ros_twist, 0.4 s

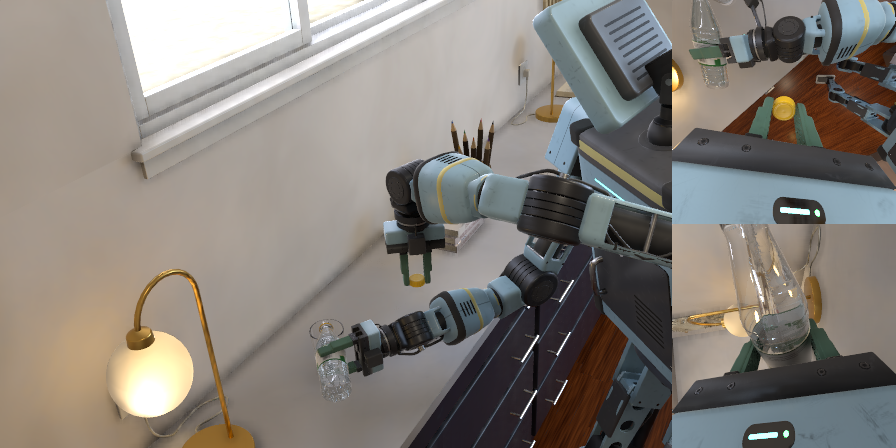R 660 -164 111, 98 17 -4, -3 -8 -100, 59. L 462 -124 306, 0 0 -100, -99 16 0, 30. Camera 777 1030 1079, -13 -87 -47, -97 20 -11

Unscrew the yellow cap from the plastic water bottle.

right_twist: {linear: {x: 0.000, y: 0.000, z: 0.005}, angular: {x: 0.05, y: -0.01, z: 0.00}}
right_gripper: {position: 0.053}
left_twist: {linear: {x: 0.000, y: 0.000, z: 0.000}, angular: {x: 0.00, y: 0.00, z: 0.00}}
left_gripper: {position: 0.016}
